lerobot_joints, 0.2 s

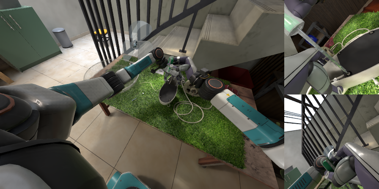R joints 69 24 -71 90 -37 1 168, 622 158 274, -10 98 -15, 95 14 27, 15, tips 15 30 122, 21 61 123, 4 60 122, -13 59 119, -27 59 108. L joints 62 24 -33 61 82 -72 -75, 697 131 93, 20 -15 -97, -13 97 -18, 71, tips 15 -6 122, 22 -96 121, 3 -88 123, -13 -86 119, -28 -88 105. Torso joints 185. Camera 175 42 544, 53 35 -77, 55 -84 0
{"right_j1.pos": 68.8, "right_j2.pos": 23.9, "right_j3.pos": -71.2, "right_j4.pos": 89.8, "right_j5.pos": -37.1, "right_j6.pos": 0.6, "right_j7.pos": 167.6, "right_grip.pos": 17, "right_thumb_x.pos": 15.2, "right_thumb_y.pos": 30.4, "right_thumb_z.pos": 121.5, "right_index_x.pos": 21.1, "right_index_y.pos": 61.3, "right_index_z.pos": 122.5, "right_middle_x.pos": 4.3, "right_middle_y.pos": 60.4, "right_middle_z.pos": 122.5, "right_ring_x.pos": -12.7, "right_ring_y.pos": 59.2, "right_ring_z.pos": 118.9, "right_little_x.pos": -27.4, "right_little_y.pos": 58.6, "right_little_z.pos": 107.6, "left_j1.pos": 62.1, "left_j2.pos": 24.2, "left_j3.pos": -33.2, "left_j4.pos": 60.8, "left_j5.pos": 81.7, "left_j6.pos": -71.6, "left_j7.pos": -75.5, "left_grip.pos": 76, "left_thumb_x.pos": 15.0, "left_thumb_y.pos": -6.1, "left_thumb_z.pos": 122.1, "left_index_x.pos": 21.5, "left_index_y.pos": -95.8, "left_index_z.pos": 121.2, "left_middle_x.pos": 2.8, "left_middle_y.pos": -88.3, "left_middle_z.pos": 122.9, "left_ring_x.pos": -13.2, "left_ring_y.pos": -86.4, "left_ring_z.pos": 119.4, "left_little_x.pos": -27.6, "left_little_y.pos": -88.0, "left_little_z.pos": 104.6, "t1.pos": 185.5}

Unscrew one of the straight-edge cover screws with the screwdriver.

{"right_j1.pos": 66.9, "right_j2.pos": 24.2, "right_j3.pos": -73.3, "right_j4.pos": 96.2, "right_j5.pos": -36.5, "right_j6.pos": -16.2, "right_j7.pos": 165.6, "right_grip.pos": 1, "right_thumb_x.pos": 15.0, "right_thumb_y.pos": 57.3, "right_thumb_z.pos": 109.7, "right_index_x.pos": 20.8, "right_index_y.pos": 45.1, "right_index_z.pos": 117.5, "right_middle_x.pos": 4.5, "right_middle_y.pos": 56.7, "right_middle_z.pos": 121.4, "right_ring_x.pos": -12.4, "right_ring_y.pos": 57.5, "right_ring_z.pos": 118.2, "right_little_x.pos": -27.4, "right_little_y.pos": 58.6, "right_little_z.pos": 107.6, "left_j1.pos": 62.0, "left_j2.pos": 24.2, "left_j3.pos": -33.1, "left_j4.pos": 60.9, "left_j5.pos": 81.6, "left_j6.pos": -71.4, "left_j7.pos": -75.4, "left_grip.pos": 60, "left_thumb_x.pos": 16.9, "left_thumb_y.pos": -20.8, "left_thumb_z.pos": 121.3, "left_index_x.pos": 21.8, "left_index_y.pos": -91.0, "left_index_z.pos": 122.2, "left_middle_x.pos": 2.8, "left_middle_y.pos": -81.5, "left_middle_z.pos": 122.2, "left_ring_x.pos": -12.4, "left_ring_y.pos": -84.7, "left_ring_z.pos": 119.5, "left_little_x.pos": -27.6, "left_little_y.pos": -88.1, "left_little_z.pos": 104.9, "t1.pos": 185.4}
